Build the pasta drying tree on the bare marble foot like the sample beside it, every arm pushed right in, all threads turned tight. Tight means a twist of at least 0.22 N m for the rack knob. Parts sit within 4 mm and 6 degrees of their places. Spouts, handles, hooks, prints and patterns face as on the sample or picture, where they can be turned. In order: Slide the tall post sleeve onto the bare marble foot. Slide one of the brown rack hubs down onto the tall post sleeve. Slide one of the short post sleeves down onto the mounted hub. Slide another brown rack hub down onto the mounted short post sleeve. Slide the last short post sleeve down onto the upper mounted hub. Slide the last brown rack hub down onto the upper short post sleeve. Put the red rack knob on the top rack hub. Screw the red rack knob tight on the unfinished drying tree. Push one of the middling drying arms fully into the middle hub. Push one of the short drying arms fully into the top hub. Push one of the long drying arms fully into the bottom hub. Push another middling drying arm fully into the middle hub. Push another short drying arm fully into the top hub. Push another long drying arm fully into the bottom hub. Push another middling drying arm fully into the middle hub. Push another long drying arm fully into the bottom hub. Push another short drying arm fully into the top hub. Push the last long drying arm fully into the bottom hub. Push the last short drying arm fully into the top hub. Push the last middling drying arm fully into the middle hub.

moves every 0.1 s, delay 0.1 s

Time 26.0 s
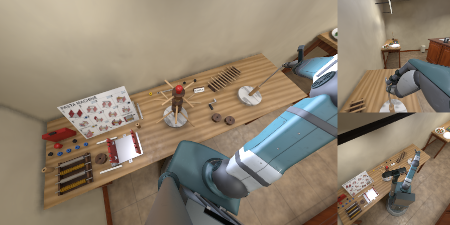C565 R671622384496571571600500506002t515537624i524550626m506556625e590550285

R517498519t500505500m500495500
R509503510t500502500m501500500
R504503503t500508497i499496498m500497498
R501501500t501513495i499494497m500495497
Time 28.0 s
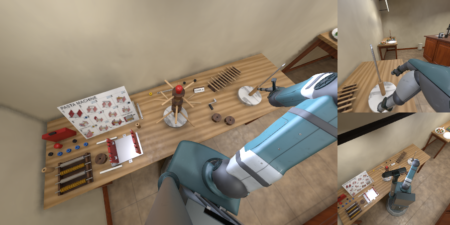C565 R655655361498571571600500503084t515496625i523591628m507598625e590550283

R475537468500501501500i501505498
R475537469500501501500i501505498
R475538469500501500500i501505498
R475538469500501500500i500505498
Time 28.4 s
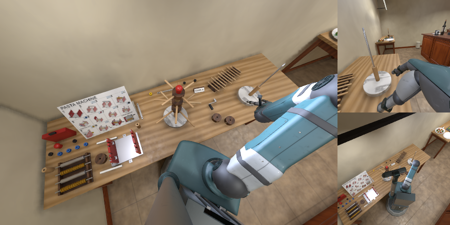C565 R644671346499571571600500501086t515495625i524594628m507598625e594554285

R475539469i500504498
R474539469500501500500i500504498
R474537469500501500500i500504498
R474537469i500504498
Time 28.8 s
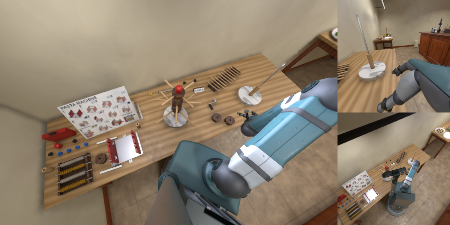C565 R633688332501571571600500500086t515495625i523594628m507598625e601565291

R475536469500501501500i500504498
R478532472500502501500i501504498
R481527476i501504498
R488520484500501500500i501504498
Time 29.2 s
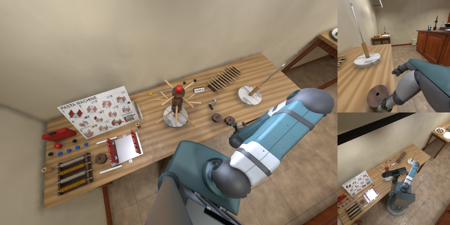C565 R622703319502571571600500497086t515495625i523594628m507598625e609583295

R494513492i500504498
Ri500505498
Ri500505498
R500500500i500505498
